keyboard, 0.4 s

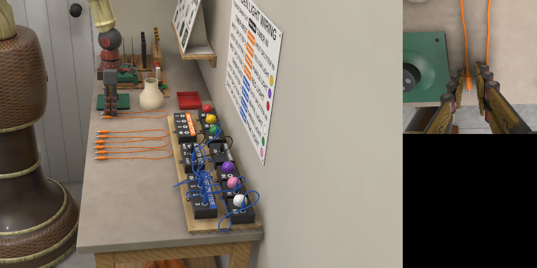R -306 811 1520, -4 100 -1, 17 -1 -99, 19. Base. Camera 831, 2 51 86, 100 -5 0

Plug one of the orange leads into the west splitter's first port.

> x11
